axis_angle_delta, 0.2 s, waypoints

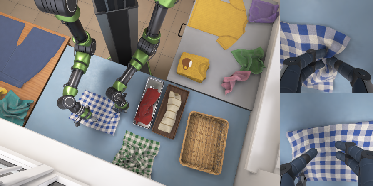R 472 -307 120, 19 0 -98, -56 -82 -11, 34, tips 0 -26 146, 12 25 147, -12 25 147. L 443 -127 29, 9 -29 -95, 55 81 -19, 0, tips 0 8 143, 12 -9 144, -12 -8 144. Base. Camera 641 -34 1268, -22 6 -97, 22 98 1

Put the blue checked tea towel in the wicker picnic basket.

right position: 4.2 2.9 -1.7; rotation: -0.22 0.97 0.05 4.5; thumb: 0.0 0.0 0.0; index: 0.0 0.0 0.0; middle: 0.0 0.0 0.0
left position: 0.0 0.0 0.2; rotation: -0.88 -0.44 0.18 5.5; thumb: 0.0 -1.4 -0.7; index: 0.0 1.1 -0.4; middle: 0.0 1.1 -0.4
base: 0.0 0.0 0.0
